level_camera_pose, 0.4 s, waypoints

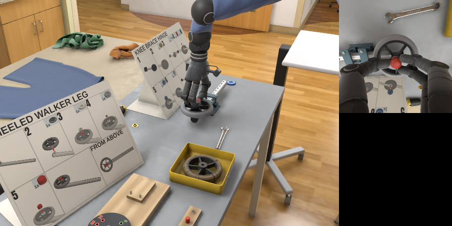R 108 671 1201, 1 100 -1, -56 0 -83, 18, tips 0 -24 159, 15 19 159, -15 16 159. Base. Camera 1585, 0 51 86, 100 -1 0
R527668550501600499444500417018t500500500i500500500m500500500 B500500500

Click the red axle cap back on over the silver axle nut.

R529654548497600502444500417049t500487501i500516501m500519501
